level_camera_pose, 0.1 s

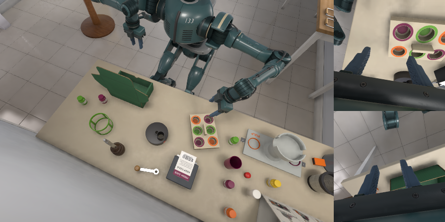R -164 663 723, 0 100 0, 84 0 -54, 44. L 242 717 345, -34 94 2, -9 -1 -100, 75. Base. Camera 1612, 1 91 41, 100 -1 0
R459666431500600500584500446044 L561679336466594502491499400075 B500500500

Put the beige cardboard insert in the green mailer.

L560679336466594502491499400075 B557489532
